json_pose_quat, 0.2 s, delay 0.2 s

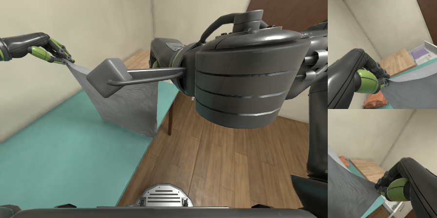R 359 26 1210, 49 28 -83, 82 17 54, 0, tips 13 44 124, 22 48 125, 4 48 126, -12 47 122, -28 49 109. L 502 353 1185, 46 -32 -83, -80 26 -54, 0, tips 14 -40 125, 22 -50 126, 5 -51 126, -13 -47 121, -27 -49 110. Base. Head 0 48. Camera 101 2 1366, 67 0 -74, 0 -100 0
{"right": {"position": [0.359, 0.026, 1.210], "rotation": [0.115, 0.586, 0.755, 0.272], "gripper": 0.000, "thumb": [0.013, 0.044, 0.124], "index": [0.022, 0.048, 0.125], "middle": [0.004, 0.048, 0.126], "ring": [-0.012, 0.047, 0.122], "little": [-0.028, 0.049, 0.109]}, "left": {"position": [0.502, 0.353, 1.185], "rotation": [0.100, -0.543, 0.787, -0.275], "gripper": 0.000, "thumb": [0.014, -0.040, 0.125], "index": [0.022, -0.050, 0.126], "middle": [0.005, -0.051, 0.126], "ring": [-0.013, -0.047, 0.121], "little": [-0.027, -0.049, 0.110]}, "base": [0.000, 0.000, 0.000], "head": [0.001, 0.837]}

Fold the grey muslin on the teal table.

{"right": {"position": [0.359, 0.021, 1.197], "thumb": [0.017, 0.061, 0.117], "index": [0.020, 0.037, 0.121], "middle": [0.005, 0.042, 0.122], "ring": [-0.012, 0.048, 0.122], "little": [-0.028, 0.050, 0.109]}, "left": {"position": [0.502, 0.349, 1.172], "thumb": [0.017, -0.060, 0.117], "index": [0.020, -0.038, 0.121], "middle": [0.004, -0.045, 0.123], "little": [-0.028, -0.049, 0.110]}}
